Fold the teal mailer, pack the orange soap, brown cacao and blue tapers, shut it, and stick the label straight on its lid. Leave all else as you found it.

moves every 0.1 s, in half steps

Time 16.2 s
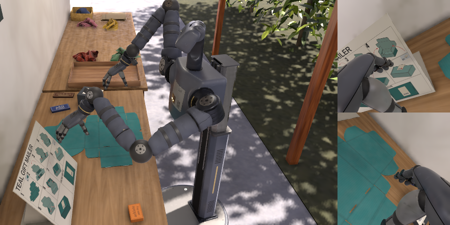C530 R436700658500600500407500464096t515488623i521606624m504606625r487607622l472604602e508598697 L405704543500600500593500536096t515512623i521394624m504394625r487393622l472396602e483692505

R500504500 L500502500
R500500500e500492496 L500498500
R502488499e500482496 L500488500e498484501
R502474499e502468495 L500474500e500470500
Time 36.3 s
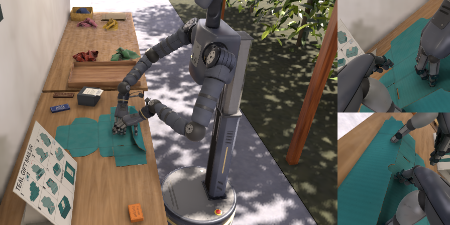C530 R449752632490599497511498401096t515488622i521606624m504607625r487607622l472604602e482679722 L454739602472596494594529520096t514514622i521395624m504394626r487393622l472396602e539693544

L507506497504500479500t504489503
L520504515506498455500
Rm501505501 L530508537505496428500e431492537
Rt501505501 L543520542504498437500t502497501e447500539
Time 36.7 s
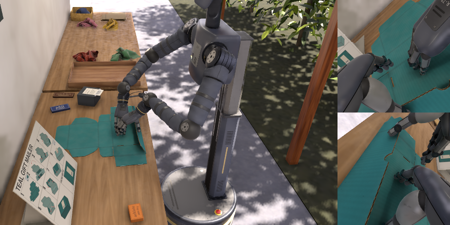C530 R449752632490599497511498401096t515487622i521606624m504606625r487607622l472604602e482679723 L461739606505600498597495522096t516506624i521395624m504394626r487393622l472396602e531692548

L550538528502500471500t501499500e499510518
R503536503m501505501 L547550512t500501499
L529546502t500502498
Rt500505501 L513540499t499502499
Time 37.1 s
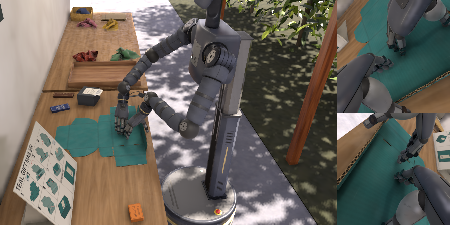C530 R448752632490599497511498401096t516488622i521606624m504607625r487607622l472604602e482679722 L470745610518598499596483521096t517506624i521395624m504394626r487393622l472396602e533694550

Rt500505501m501504501 L499532498t499501500
L495526498t500499501
L497526497t501498501
L498528496
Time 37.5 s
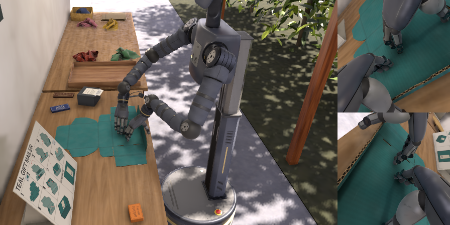C530 R449752632490599496511498401096t515488622i521606624m504607626r487607622l472604602e482679722 L471749611516599499596484522096t515510623i521395624m504395625r487393622l472396602e534695550

hold
Lt500498500m501497500
L498524496t500499500m501496501
hold
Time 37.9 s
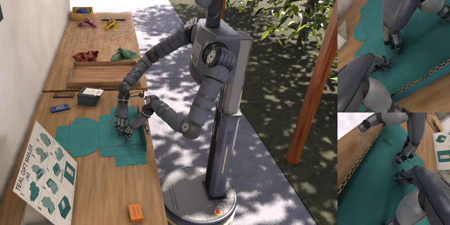C530 R449752632490599496511497401096t515488622i521606624m504607626r487607622l472604602e482679722 L471749611514599498597486522096t516508623i521395624m503396624r487393622l472396602e535695551

Rm502504500 Lt500499500
Lm501495501
Lm501494501
R501524506 L498526496
R499492513 L498530496m502493501
R498452525 L500532496
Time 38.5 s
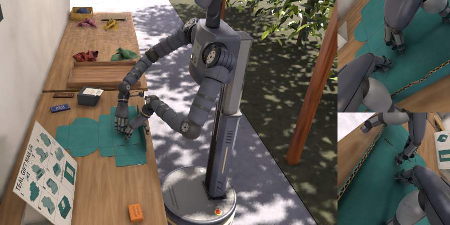C530 R449751633491600498512499401096t515492623i521606624m505611625r487607622l472604602e482679724 L470749610513599498597487522096t516508623i521395624m504398625r487393622l472396602e535696551

R496412539t501498500m500498500 Lm502490500
R510412561501504497500t500496500m499496500 L505532498m502488500
R532444582502508495500e522452593 L504532498m502487500
R551474598501510493500t500498500m499498500 Lt499499500m502486500
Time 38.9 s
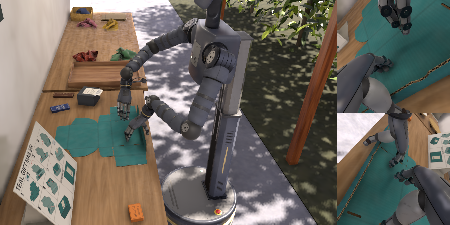C530 R453734646492600499509500400096t515488623i521606624m505607625r487607622l472604602e484669740 L470749610513599498597488522096t516508623i521395624m504398625r487393622l472396602e535696551

R558488604500510491500 Lm502485499
R558492605500510491500 Lm502484499
R558492604501510493500 Lm502483499
R559494601501510493500 L503532497m502483499
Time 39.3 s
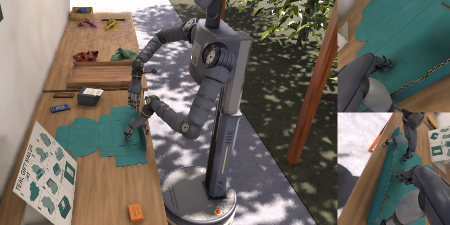C530 R467730669496600500501500400096t515488623i521606624m504607625r487607622l472604602e498659761 L471749611513599498597488522096t515507623i521395624m504398625r487393622l472396602e535696551

R560504598501510493500 Lm502482499
R561526582499508494500
R555568545500504496500 Lt501500501m503482498
R533594516
